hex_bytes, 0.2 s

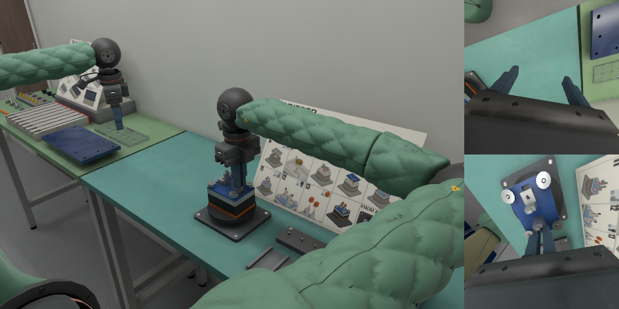R -7 507 820, 0 100 0, 78 0 63, 7. L -378 423 1087, 0 100 0, -29 0 96, 88. Camera 1487, -2 46 89, 100 5 0

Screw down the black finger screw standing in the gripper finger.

8047E38017F4800C33CC77FF80080080080080032F
